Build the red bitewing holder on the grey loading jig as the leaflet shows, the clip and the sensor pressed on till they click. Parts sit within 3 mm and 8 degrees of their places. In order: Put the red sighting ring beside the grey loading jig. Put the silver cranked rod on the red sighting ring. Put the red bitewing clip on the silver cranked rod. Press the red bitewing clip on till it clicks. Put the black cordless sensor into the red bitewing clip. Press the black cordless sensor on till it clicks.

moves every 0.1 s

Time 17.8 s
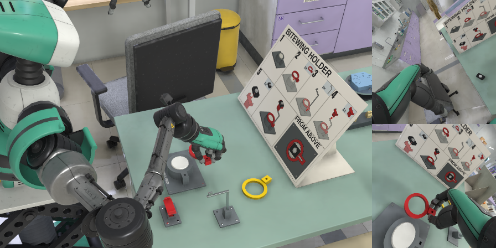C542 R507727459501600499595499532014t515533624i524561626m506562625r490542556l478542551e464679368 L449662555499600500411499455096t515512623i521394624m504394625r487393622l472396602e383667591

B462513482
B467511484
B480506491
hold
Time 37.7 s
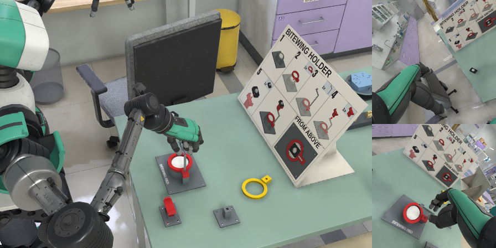C542 R493713456501600502594499534013t514533625i524561626m506561625r490541563l478540557e447676364 L439661550499600501409500459096t515512623i521394624m504394625r487393622l472396602e375667589

R499482496499487500500t501493500i500507500m500507500r500500502
R498483491499477500500t501488500i500512500m500512500
R496489485499472500500t500484500i500516500m500516500r500500502l501500501
R495495480500471500500t500483500i500516500m500516500r500499501l501500501
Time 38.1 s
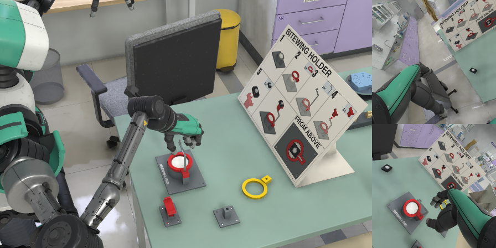C542 R492707451500600501577499563041t515519625i524575626m506576625r490541565l479539559e443680360 L439661550499600501409500459096t515512623i521394624m504394625r487393622l472396602e375667589

R494500479500470500500i500511500r500499501
R494503479499470500500
R494505479499470500500
R495506479499471500500
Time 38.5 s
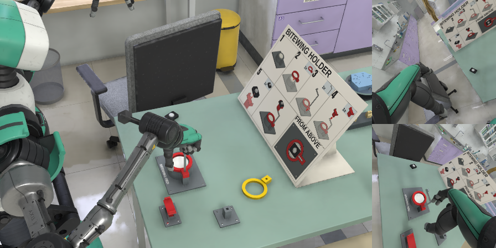C542 R489708442500600501543499590058t515510625i524583626m506583625r490540566l479539559e435687355 L439661550499600501409500459096t515512623i521394624m504394625r487393622l472396602e375667589

R495506479499471500500e494508498
R495507479499470501500e497506499
R495508480499470501500e500502501
R495508481499470500500e502499502
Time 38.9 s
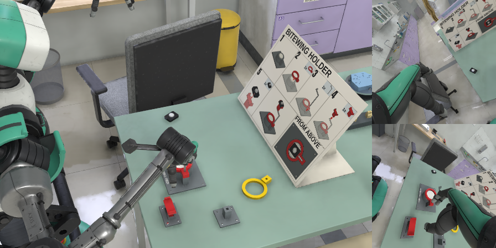C542 R487712433500600500500500600058t515510625i524583626m506583625r490540566l479539559e433689354 L439661549500600501409500459096t515512623i521394624m504394625r487393622l472396602e375667589

R494511482499470500500
R495515483499473500500
R496521485499484500500
R497525488499494500500
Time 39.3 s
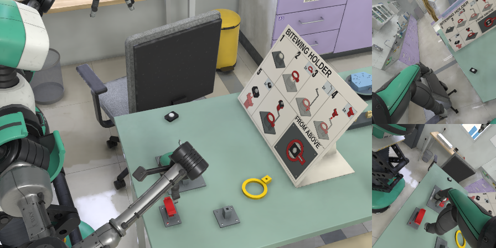C542 R485719426500600500470500595058t515510625i524583626m506583625r490540566l479539559e434689354 L439661550499600501409500459096t515512623i521394624m504394625r487393622l472396602e375667589

R498524492
R499519497
R499511499
R500504500500500500500
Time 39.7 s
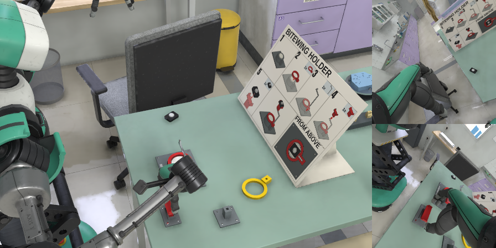C542 R485726425500600499469501595058t515510625i524583626m506583625r490540566l479539559e431691353 L439661550499600501409500459096t515512623i521394624m504394625r487393622l472396602e375667589

hold
R500500500
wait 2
R499500500
R498505501
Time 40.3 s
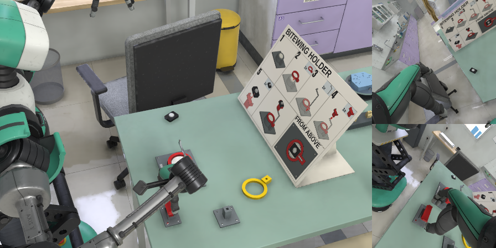C542 R485727425500600500469500595058t515510625i524583626m506583625r490540566l479539559e431691353 L439661550499600501409500459096t515512623i521394624m504394625r487393622l472396602e375667589

R497511502
R497514501
R499513500
R500508500
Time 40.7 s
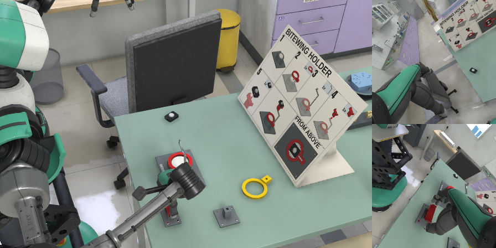C542 R484732425500600500469500595058t515510625i524583626m506583625r490540566l479539559e430692353 L439661550499600501409500459096t515512623i521394624m504394625r487393622l472396602e375667589

hold
hold
Rt500504500i500498500m500497500
Rt500506500i500495500m500495500
Rt500506500m500495500
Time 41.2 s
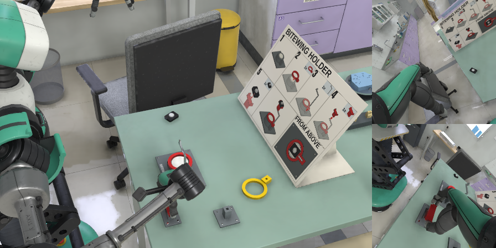C542 R484732425500600500469500595051t515514625i524580626m506580625r490540566l479539559e430692353 L439661550499600501409500459096t515512623i521394624m504394625r487393622l472396602e375667589

Rt500504500i500495500m500495500
Rt500504500i500495500m500495500
Rt500499500i500495500m500495500
Rt500504499i500498499m500498499
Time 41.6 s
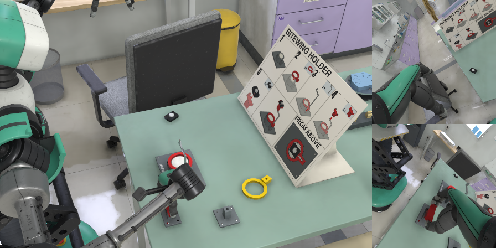C542 R484732425500600500469500595047t515514625i524576626m506576626r490540566l479539559e430692353 L439661550499600501409500459096t515512623i521394624m504394625r487393622l472396602e375667589

Rt501514498i500496499m500496498r500500498l500500498
Rt502523496i499493499m500493498r500500497
Rt501523496i499491499m500491498r500500497l501500497
Rt501522495i499488498m500488497r500500497
Ri499487498r500500497l501501498
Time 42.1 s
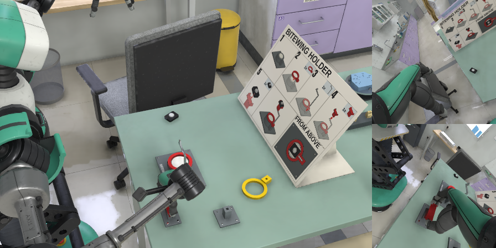C542 R484732425500600500469500595044t515518624i524577625m507577625r490540562l479539556e430692353 L439661549499600501409500459096t515512623i521394624m504394625r487393622l472396602e375667589

Rr500500497l500500498
Rm499488497r500500497l500500498
hold
R500498500i499489498r500501497l500501498
R500492500
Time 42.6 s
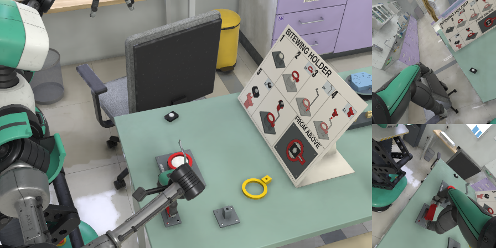C542 R484732425500600500469500595043t515517624i524576625m506576625r490540558l479540553e430692353 L439661550499600501409500459096t515512623i521394624m504394625r487393622l472396602e375667589

R500484501
R500473505r499501499l500501499
R502464512
R505462523499500499500
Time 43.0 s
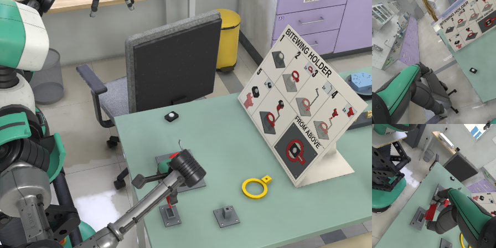C542 R484721428500600500469500595043t515517624i524576625m506576625r490541557l478541552e433689354 L439661549499600501409500459096t515512623i521394624m504394625r487393622l472396602e375667589

R508464534r500501499l500501499
R509468541
R510471544499501499500e528467523
R510473545e526464526
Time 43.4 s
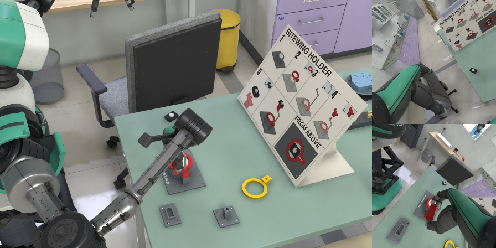C542 R488707444501600498470502595043t515517624i524576625m506576625r490542556l478542551e446677362 L439661550499600501409500459096t515512623i521394624m504394625r487393622l472396602e375667589

R509475544
R508482539500500499500
R507487533
R505497522
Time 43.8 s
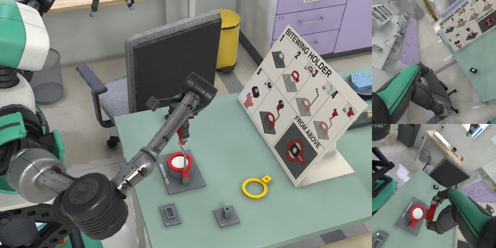C542 R492699461502600497470504595043t515517624i524576625m506576625r490542556l478542551e455666374 L439661550499600501409500459096t515512623i521394624m504394625r487393622l472396602e375667589

R502504511
R501506503
hold
hold
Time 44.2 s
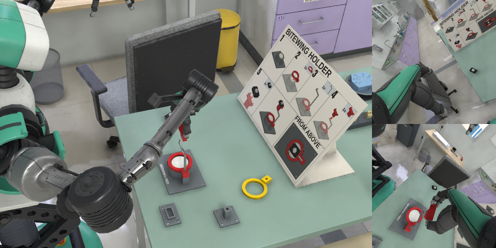C542 R492701464502600497470503595043t515517624i524576625m506576625r490542556l478542551e456665376 L439661549499600501409500459096t515512623i521394624m504394625r487393622l472396602e375667589

R500500500
hold
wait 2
R498500500
R496500500
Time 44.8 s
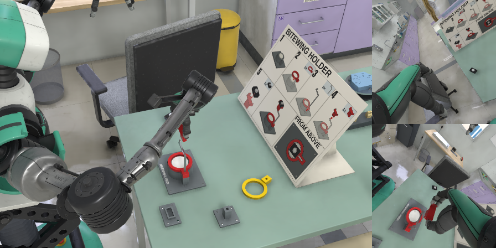C542 R492701464502600497470503595043t515517624i524576625m506576625r490542556l478542551e456665376 L439661550499600501409500459096t515512623i521394624m504394625r487393622l472396602e375667589

R495500500
R494500500499501501500
R495500500
R496500500500500500500
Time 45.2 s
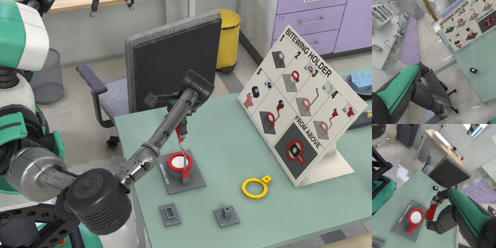C542 R490701464502600496471504595043t515517624i524576625m506576625r490542556l478542551e455666375 L439661550499600501409500459096t515512623i521394624m504394625r487393622l472396602e375667589

R498502500
R499503500
R500503500
R500502500t503522496i498488498m500489497r500501500
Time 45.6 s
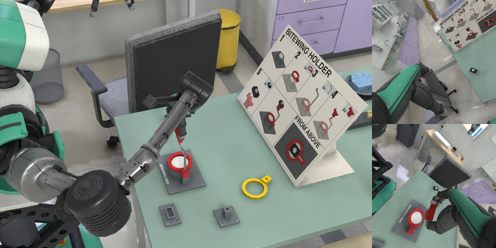C542 R490702464502600497470504595043t515517624i524576625m506576625r490542556l478542551e455666374 L439661550499600501409500459096t515512623i521394624m504394625r487393622l472396602e375667589

R501502501
R501502501
R500503500
R499504499
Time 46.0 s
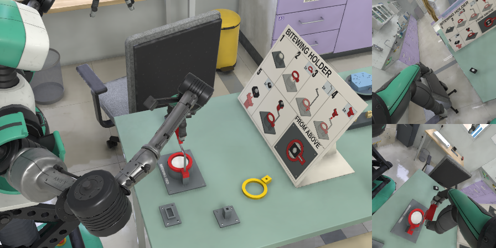C542 R490704464502600497470504595043t516517625i523576625m506575625r490543556l478542551e456667375 L439661550499600501409500459096t515512623i521394624m504394625r487393622l472396602e375667589

R499504499
R500503499t500522495
R500502500
hold
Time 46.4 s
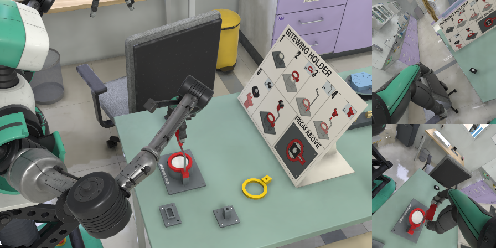C542 R490705464502600497470504595043t516517624i523576625m506576625r490543556l478542551e455667374 L439661550499600501409500459096t515512623i521394624m504394625r487393622l472396602e375667589

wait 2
Rt500511498i499494499m500495499
Rt501500500i500499500m500499500
Rt500499500i500501500m500501500
Rt500499500i500502500m500502500
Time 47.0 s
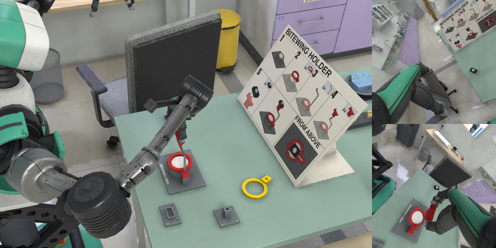C542 R490705464502600497470504595047t516515625i523577626m506577625r490543556l478542551e455667374 L439661550499600501409500459096t515512623i521394624m504394625r487393622l472396602e375667589

Rt500499500i500503500m500503500
Rt500498500i500503500m500503500
Ri500503500
Ri500501500r500500503l500500502
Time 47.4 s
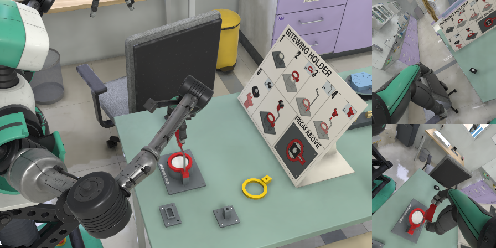C542 R490705464502600497470504595052t516513624i523580625m506580625r490543556l478542551e455667374 L439661550499600501409500459096t515512623i521394624m504394625r487393622l472396602e375667589

R500498500r500499504l501498505
R500494500t499500500r500498507l501496505
R500491500t499506500i500495500m500494500r500498508l501497507
R500492500t499512500i500489500m500488500
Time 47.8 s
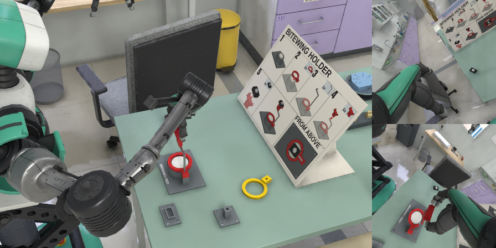C542 R490702464502600497470504595046t515516625i523578626m506577626r490541565l479538558e456667375 L439661550499600501409500459096t515512623i521394624m504394625r487393622l472396602e375667589

R500494500t500512500i500488500m500488500e499495501
Rt500511500i500488500m500487500
R499498500t500510500i500494500m500494500
R499499500t500504500i500494500m500499500
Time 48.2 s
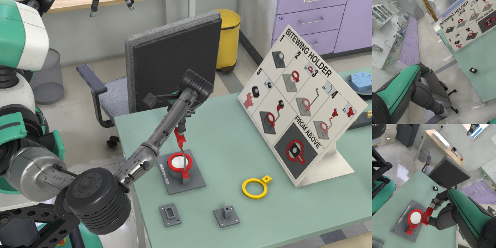C542 R490701465502600497470504595020t515530625i523565626m506565626r490541566l479538560e455665375 L439661550499600501409500459096t515512623i521394624m504394625r487393622l472396602e375667589

Rt500504500i500496500
Rt500501499i500498499m500496499r500500499l500501499
Rt501508498i500496499m500492498r500500498l500501498
Rt501513496i499493498m500489497r500500497l501500497
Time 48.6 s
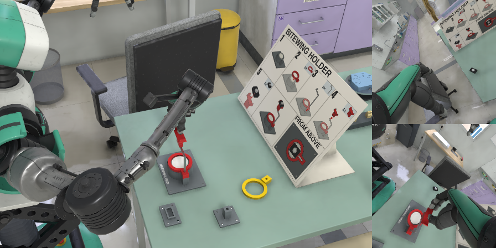C542 R490701465502600497470504595012t515535623i524561625m506563626r490541565l479539559e455665375 L439661550499600501409500459096t515512623i521394624m504394625r487393622l472396602e375667589

R500501499t501514495i499493498m500489496r500500497l501500497
R501502498r500500497
R501505498t499490503i501503501m500501500r500500502l500500502
R501509498i501505502m500502501r500500502
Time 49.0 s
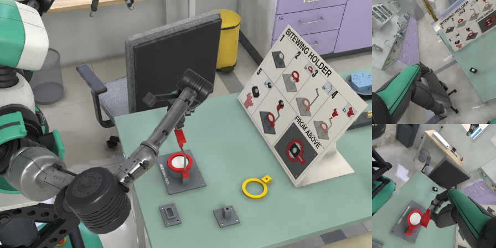C542 R489701465502600497470503595006t515540622i523559625m507562625r490540564l479539558e455665375 L439661550500600501409500459096t515512623i521394624m504394625r487393622l472396602e375667589

R501512497i501506502
R501512497r500500502l500500501
R502514496m499496500l500500501
R503515496m499494500
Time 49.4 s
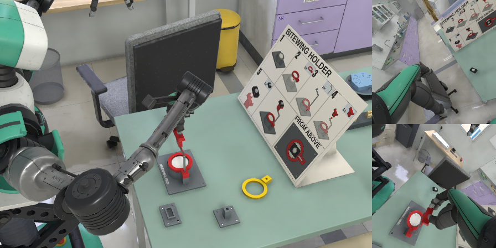C542 R489702466502600499470502595017t515533624i524563626m507566626r490540566l479539559e455666375 L438661550500600501409500459096t515512623i521394624m504394625r487393622l472396602e375667589

R503516495i500499500m499493499
R503516494m499491499
R503516493i500498500
Rm500490498
Ri500497500m500489498
Rm500488498
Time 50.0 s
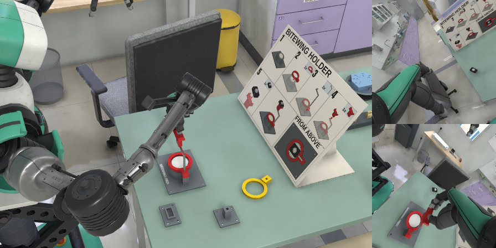C542 R489703466503600500470501595017t515532624i524563626m506566626r490540566l479539560e455667374 L438661550500600500409500459096t515512623i521394624m504394625r487393622l472396602e375667589

Ri500497500m500487498
R503512492i500497500m499487497
R503505492m499486497
R503501492i500499500
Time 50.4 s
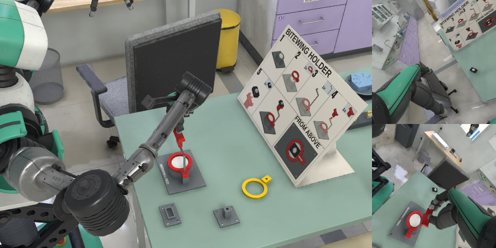C542 R489702466502600499470502595013t515532624i524559625m506562626r490540566l479539560e455667374 L438661550500600501409500459096t515512623i521394624m504394625r487393622l472396602e375667589

R502499494
R501496496i500502500
R501490497i500502500m500490496
R500487504499498500500t500495500i500507500m500496496e502490507
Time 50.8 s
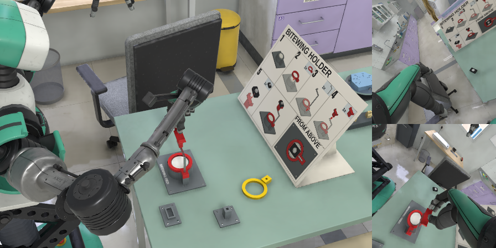C542 R490699464502600497470503595010t515532624i524560625m506555625r490540566l479539560e455666375 L439661550499600501409500459096t515512623i521394624m504394625r487393622l472396602e375667589

R498488515500495500500t500490500i500512500m501512500e506485515
R497496528500493500500t500487500i500514500m501522502
R496505540500491501500m500518502
R495514547500489501500m500510501
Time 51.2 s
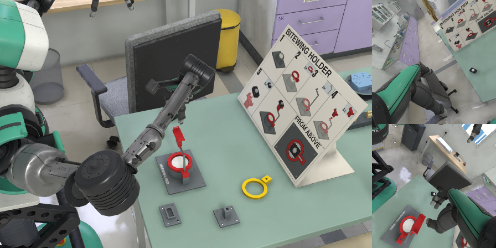C542 R488697475501600497461503592037t515520624i524574625m506572625r490540566l479539560e460660384 L439661549500600501409500459096t515512623i521394624m504394625r487393622l472396602e375667589

R495519549501489501500e519495541
R495521550502488500500e517497543
R495521550502488500500
R494522549501488500500
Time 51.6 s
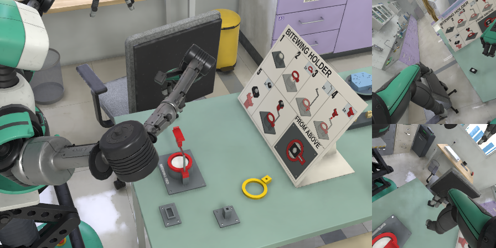C542 R486706497501600498445502584042t515519624i524575625m506575625r490540566l479539560e468660404 L439661549500600501409500459096t515512623i521394624m504394625r487393622l472396602e375667589

R495525548501488500500
R496528547501489500500
R496532543502490500500
R496537535501493500500
